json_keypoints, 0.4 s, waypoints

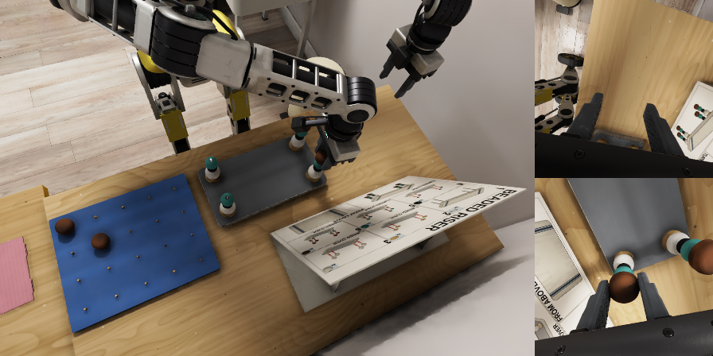R 467 144 117, 0 0 -100, -99 16 0, 35. L 376 370 176, 0 0 -100, 100 4 0, 53. Base. Camera 682 -173 740, -32 26 -91, 42 90 11
{"right": {"points": [466.8, 144.1, 237.0, 494.2, 139.5, 117.0, 439.9, 148.5, 116.9]}, "left": {"points": [376.6, 370.3, 295.6, 412.7, 371.7, 175.6, 340.2, 368.7, 175.6]}, "base": [0.0, 0.0, 0.000]}

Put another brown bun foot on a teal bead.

{"right": {"points": [466.8, 144.9, 236.2, 490.4, 139.8, 116.3, 443.6, 149.5, 116.2]}, "left": {"points": [377.2, 370.2, 295.5, 413.4, 371.7, 175.4, 340.9, 368.6, 175.5]}, "base": [-0.7, 0.0, 0.000]}
